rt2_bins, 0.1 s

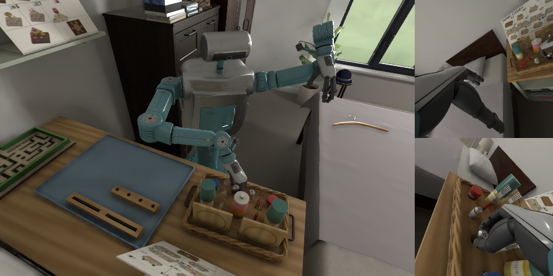R 591 -35 65, 1 0 -100, 93 36 1, 20, tips 16 29 124, 21 64 125, 4 64 125. L 431 320 394, 0 0 -100, -100 0 0, 96, tips 15 12 123, 21 -106 124, 4 -106 125. Base. Camera 1047 -295 778, -73 20 -66, 23 97 4

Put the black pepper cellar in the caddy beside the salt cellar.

0 128 128 129 128 128 128 197 128 123 129 128 132 129 128 130 128 128 128 128 128 128 128 0 128 128 128 128 128 128 128 128 128 128 128 128
